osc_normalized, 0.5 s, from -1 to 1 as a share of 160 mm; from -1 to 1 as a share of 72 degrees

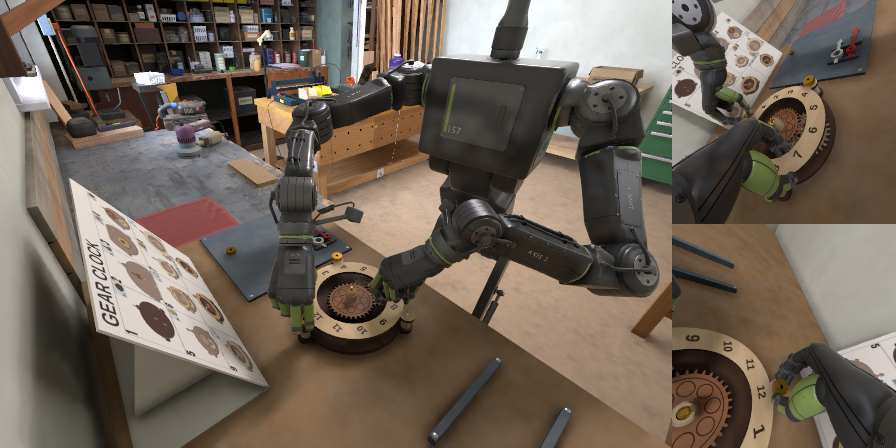R 632 -41 908, 0 -1 -100, 74 67 -1, 17, tips 15 30 124, 24 62 125, 6 63 125, -9 41 58, -21 40 52. L 467 47 895, 2 -1 -100, -63 78 -2, 26, tips 15 -26 124, 23 -67 125, 6 -68 125, -10 -43 56, -22 -42 51. Base. Camera 886 252 1362, -63 -55 -54, -67 75 2

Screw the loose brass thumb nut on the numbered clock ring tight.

[0.000, -0.003, -0.001, 0.000, 0.000, -0.628, 0.95, 0.000, 0.017, -0.007, -0.002, -0.006, -0.005, 0.001, -0.013, -0.006, -0.005, 0.014, -0.011, -0.002, 0.006, -0.006, 0.000, 0.000, 0.000, 0.000, 0.000, 0.000, 0.77, 0.000, 0.000, 0.000, 0.000, 0.000, 0.000, 0.000, 0.000, 0.000, 0.000, 0.000, 0.000, 0.000, 0.000, 0.000, 0.000, 0.000, 0.000]
